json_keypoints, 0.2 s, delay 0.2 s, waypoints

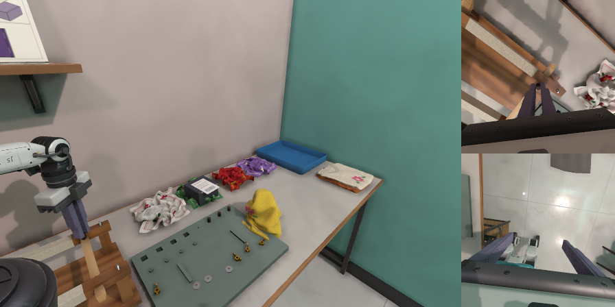R 416 -145 416, 0 0 -100, 0 -100 0, 128. L 118 712 153, 0 -1 -100, 71 71 0, 13. Base. Head 49 24. Camera 131 69 614, 60 69 -41, 75 -66 0
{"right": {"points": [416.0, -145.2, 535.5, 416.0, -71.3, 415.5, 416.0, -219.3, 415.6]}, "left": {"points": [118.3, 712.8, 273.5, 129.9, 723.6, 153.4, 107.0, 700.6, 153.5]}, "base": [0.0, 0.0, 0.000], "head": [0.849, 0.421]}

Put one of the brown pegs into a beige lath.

{"right": {"points": [415.9, -146.2, 535.8, 415.9, -72.3, 415.8, 415.9, -220.3, 415.9]}, "left": {"points": [118.9, 712.1, 268.6, 125.5, 719.4, 148.6, 111.3, 705.2, 148.6]}, "base": [-0.3, 0.0, 0.000]}
